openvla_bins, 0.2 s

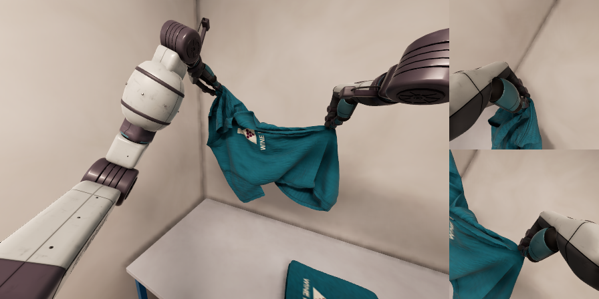R 345 -87 480, 12 59 80, 15 -81 57, 0, tips 18 52 152, 30 58 154, 6 66 154. L -30 -258 640, 68 34 65, 62 19 -76, 0, tips 22 -47 154, 31 -66 156, 6 -63 154. Base. Head 17 14. Camera 786, 0 -97 -25

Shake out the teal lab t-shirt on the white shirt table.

128 128 128 128 128 128 0 128 128 128 128 128 128 128 128 128 128 128 128 128 127 128 0 128 128 128 128 128 128 128 128 128 128 128 128 128 128
